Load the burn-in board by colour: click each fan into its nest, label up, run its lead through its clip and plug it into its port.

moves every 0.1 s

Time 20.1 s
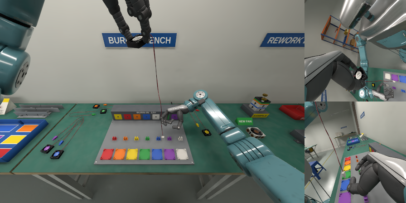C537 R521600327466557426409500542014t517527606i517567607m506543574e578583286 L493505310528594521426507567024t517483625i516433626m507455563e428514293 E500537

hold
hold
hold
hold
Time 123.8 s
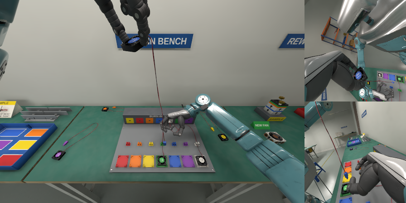C537 R520600317466557425409500542015t517526607i518568607m507544574e591582281 L493505301528594521426507567024t515484624i515434625m507455562e420512290 E500537

hold
hold
hold
hold
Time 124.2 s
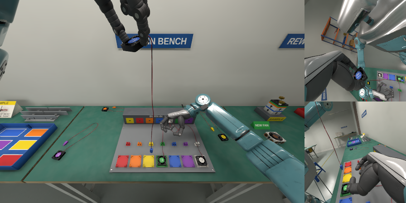C537 R520600317466557425409500542015t517526607i518568607m507544574e591582281 L493505301528594521426507567024t515484624i515434625m507455562e420512290 E500537

hold
hold
hold
hold
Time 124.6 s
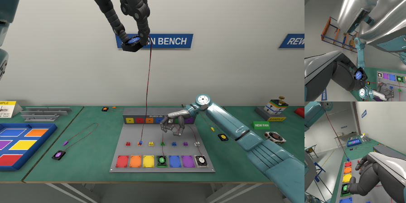C537 R520600317466557425409500542015t517526607i518568607m507544574e591582281 L493505301528594521426507567024t515484624i515434625m507455562e420512290 E500537

hold
hold
hold
hold
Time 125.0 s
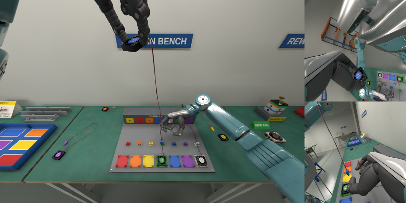C537 R520600317466557425409500542015t517526607i518568607m507544574e591582281 L493505301528594521426507567024t515484624i515434625m507455562e420512290 E500537

hold
hold
hold
hold
